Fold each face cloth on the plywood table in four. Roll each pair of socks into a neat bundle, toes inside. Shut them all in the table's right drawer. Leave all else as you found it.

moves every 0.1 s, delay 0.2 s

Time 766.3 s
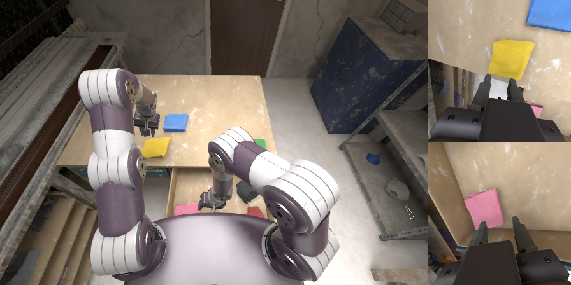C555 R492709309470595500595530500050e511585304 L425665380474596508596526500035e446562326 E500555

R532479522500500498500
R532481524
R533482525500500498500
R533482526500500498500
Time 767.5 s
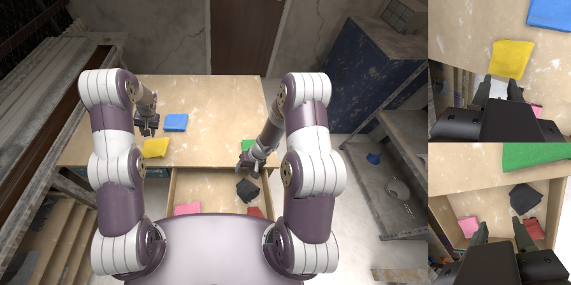C555 R534687343475597500597525500050e547563325 L425665380474596508596526500035e445562325 E500555

R531498533501500497500
R531498533500501497500
R532499534500501497500
R531499535501501497500
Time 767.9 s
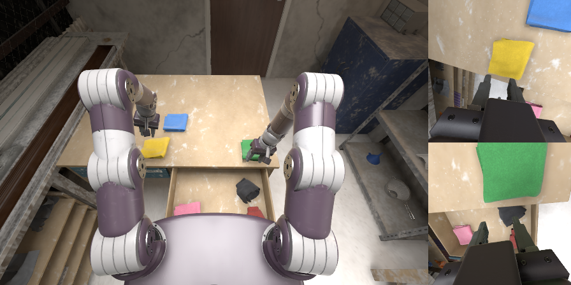C555 R548686357478598500598522500050e555566327 L425665380474596508596526500035e445561325 E500555

R530499535501501497500
R529498534501500497500
R524499528501500497500
R517499520
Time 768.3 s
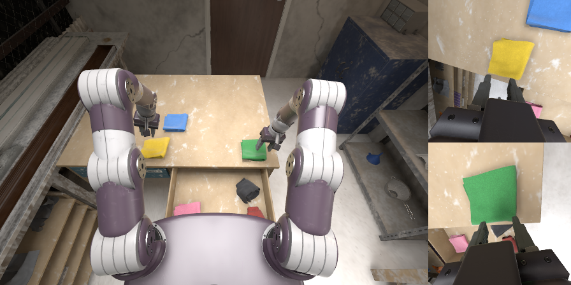C555 R561685372482598500598518499050e562572330 L425665380474596508596526500035e445561325 E500555

R508500510
R502499503
hold
hold
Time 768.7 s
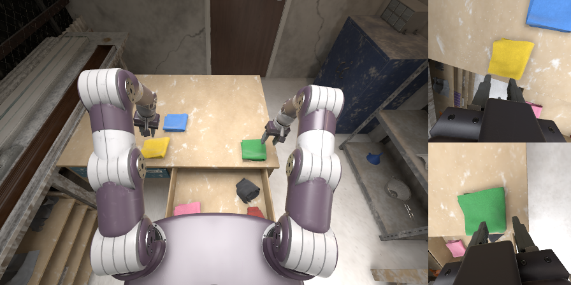C555 R568686380484599500599516499050e565578332 L425665380474596508596526500035e445561325 E500555

hold
hold
R499499499
R498499500
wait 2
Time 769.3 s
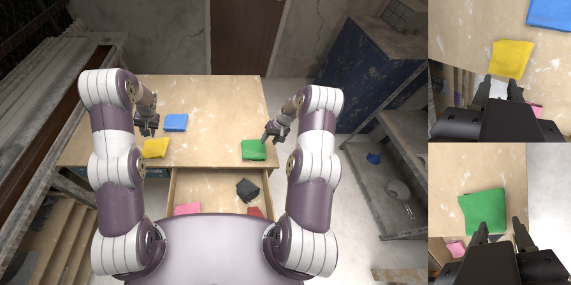C555 R568685380484599501599516499050e565578332 L425665380474596508596526500035e445561325 E500555

hold
R500504498500501499500
R500509498500502499500
R499514498500503499500
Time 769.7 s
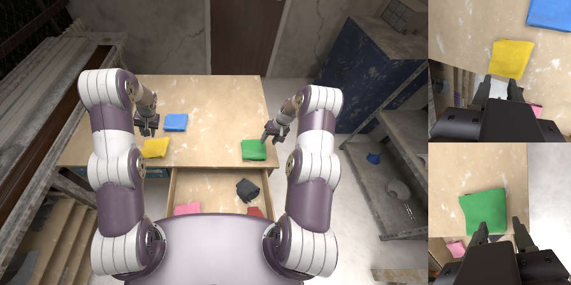C555 R567686380484599501599516498050e565578332 L425665380474596508596526500035e445561325 E500555

R499518499500504498500
R499520499500505498500
R499521499500505499500
R499520499500503499500
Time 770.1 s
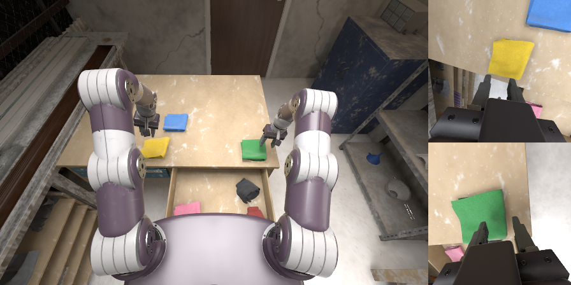C555 R567693380487599501599513493050e564582334 L425665380474596508596526500035e445561325 E500555

R498519499
R499515499
R500511499
R500506499
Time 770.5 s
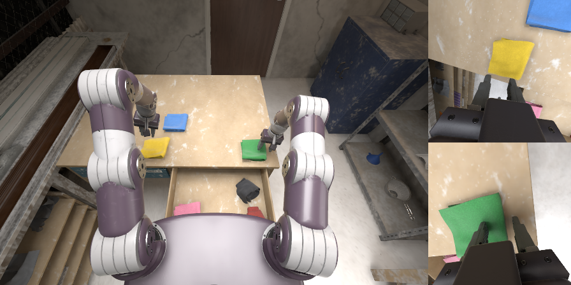C555 R566702380488599501599512489050e564589336 L425665380474596508596526500035e445561325 E500555

hold
hold
hold
R497501499500500501487
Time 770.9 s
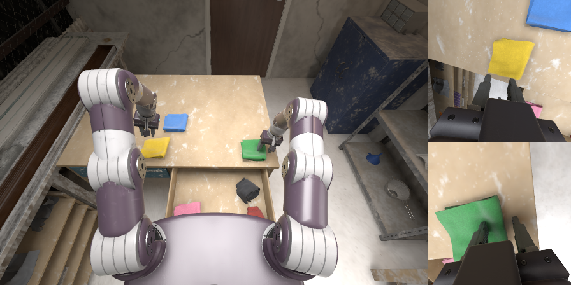C555 R567704380487599501599513489050e564592337 L425665380474596508596526500035e445562325 E500555

R494501499501500503500
R495501499
hold
hold
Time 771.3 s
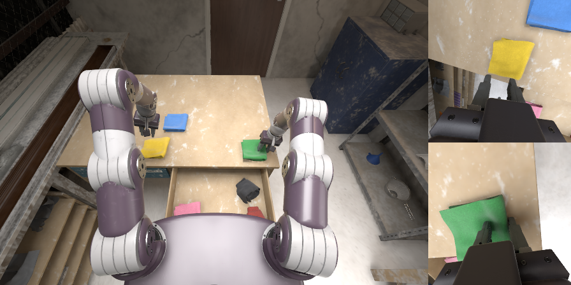C555 R565704380485599502598516489037e564592337 L425665380474596508596526500035e445562325 E500555

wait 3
R496501498500500504490
R494501499500500506490
R496501499500500504497
R498501499500500502500
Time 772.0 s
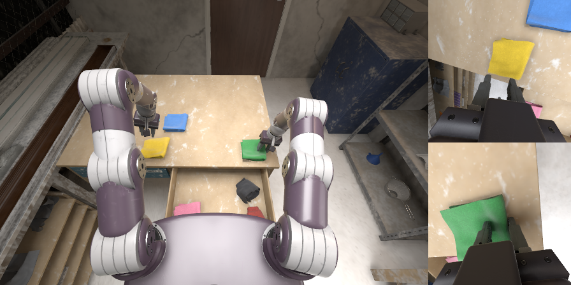C555 R564703380482598502598518489027e565592337 L425665380474596508596526500035e445562325 E500555

hold
R499501498
hold
hold
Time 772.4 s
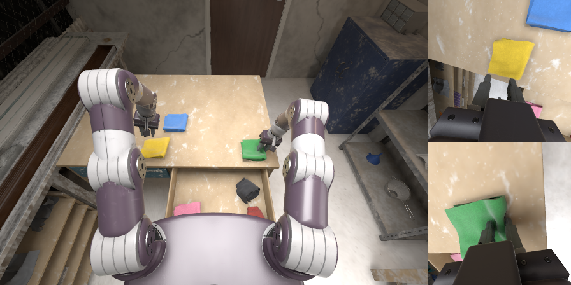C555 R563703381478598503597522489025e565593337 L425665380474596508596526500035e445562325 E500555

R496501498500500505490
R494500499501500509490
R496500499501500507492
R498500499500500503492
R499501498500500501493
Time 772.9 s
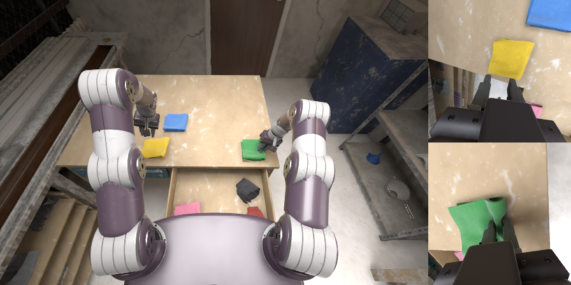C555 R562703381472596503595528490017e567593336 L425665380474596508596526500035e445562325 E500555

R499501498500500500494
R499502498500500500494
R499502498500500500494
R499502497499500500495
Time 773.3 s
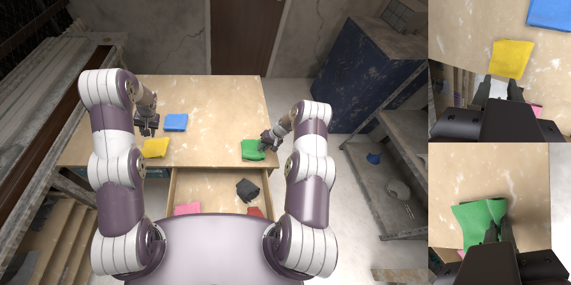C555 R562703381470595504595531490011e568594336 L425665380474596508596526500035e445562325 E500555

hold
hold
R498495498500500503500
R497486498500500506500
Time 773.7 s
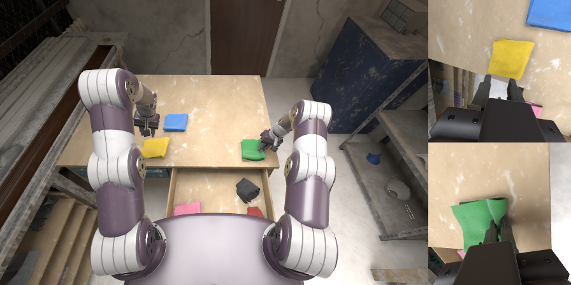C555 R562703381470595504595531490011e568594336 L425665380474596508596526500035e445562325 E500555

R496477498501500508500
R494468498501500510500
R492464497501500510500
R492464497501500508500
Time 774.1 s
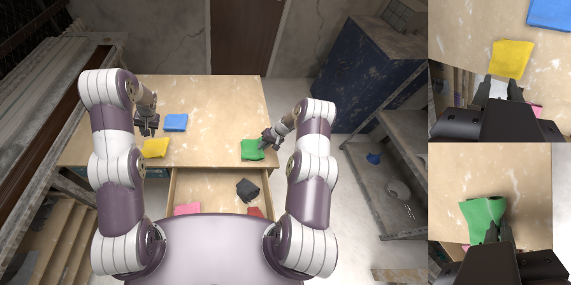C555 R561698381463593504592537490010e569590335 L425665380474596508596526500035e445561325 E500555

R491467496500499507500
R488469493500498506500
R484472488500496504500
R479476484500494503500
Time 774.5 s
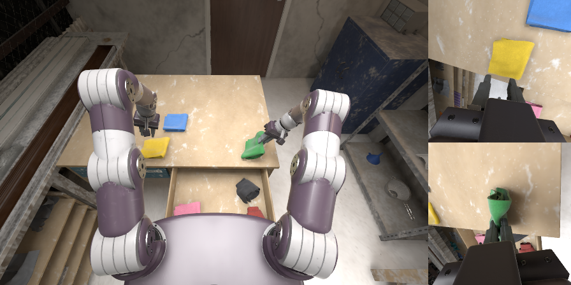C555 R558683380453588506587548491010e570580332 L425665380474596508596526500035e445561325 E500555

R475482481500493503500
R474488479499494503500
R474494478499496502500
R475498478
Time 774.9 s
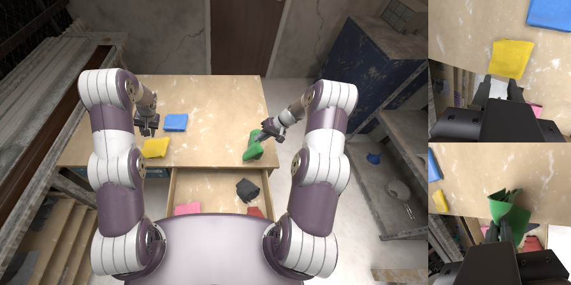C555 R549673374449586503586552497010e566571328 L425665380474596508596526500035e445561325 E500555

R475500477
R475500476
R476500476
R476500475
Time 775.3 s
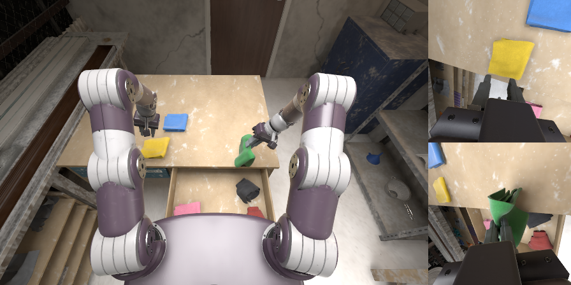C555 R538672365447585500585553500010e560565326 L425665380474596508596526500035e445562325 E500555

R477501475
R478501475
R479502475
R479504475
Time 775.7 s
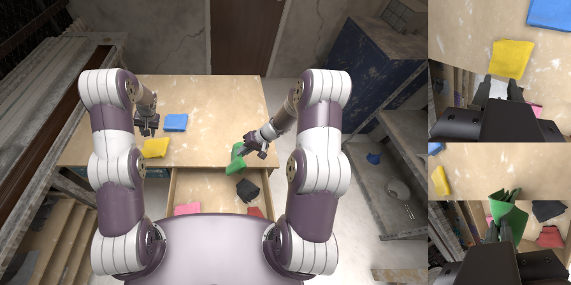C555 R527673355447585500585553500010e554561324 L425665380474596508596526500035e445562325 E500555

R479506476e485499503 Le500501500
R480509476
R481512476
R482513476500500500500
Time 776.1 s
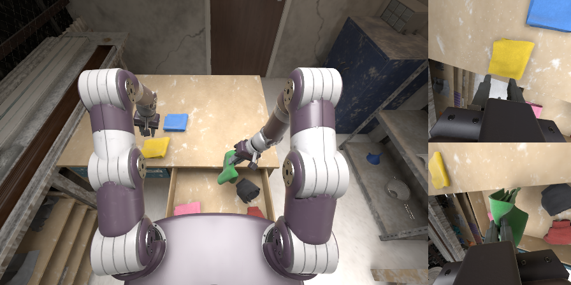C555 R518675345447585500585553500010e548559323 L425665380474596508596526500035e445562325 E500555

R482514475
R484515475
R487513480
R491510486
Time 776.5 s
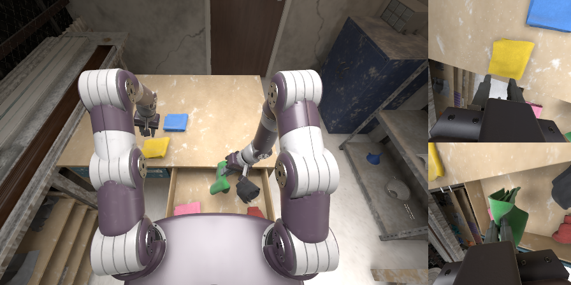C555 R509681334448585500585552500010e541563325 L425665380474596508596526500035e445562325 E500555

R496505493
hold
hold
hold
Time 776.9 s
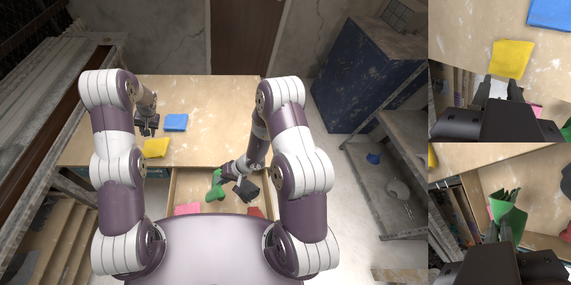C555 R505686329447585500585553500010e536567326 L425665380474596508596526500035e445562325 E500555

hold
hold
R501499498
hold
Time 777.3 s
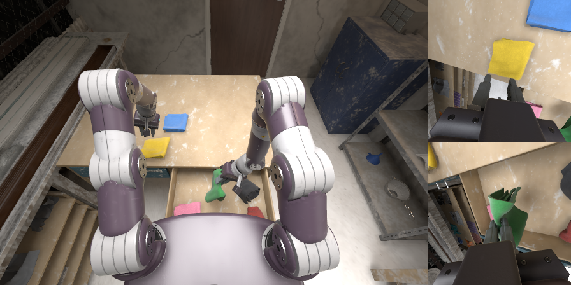C555 R505686329447585500585553500010e536567326 L425665380474596508596526500035e445562325 E500555

R500499499
hold
hold
hold
